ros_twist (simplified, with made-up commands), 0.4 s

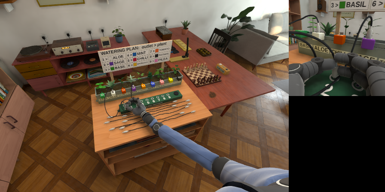R 883 3 77, 86 51 -6, 51 -86 2, 0, tips 0 -14 159, 15 4 160, -15 11 160. Base. Camera 134 -17 920, 68 -10 -73, -14 -99 0

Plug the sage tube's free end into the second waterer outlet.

twist: {linear: {x: -0.001, y: 0.001, z: -0.018}, angular: {x: 0.00, y: 0.00, z: 0.00}}
gripper: {position: 0.000}
thumb: {thumb_x: 0.000, thumb_y: 0.015, thumb_z: -0.010}
index: {index_x: 0.000, index_y: -0.011, index_z: -0.010}
middle: {middle_x: 0.000, middle_y: -0.013, middle_z: -0.008}
cmd_vel: {linear: {x: 0.000, y: 0.000}, angular: {z: 0.000}}
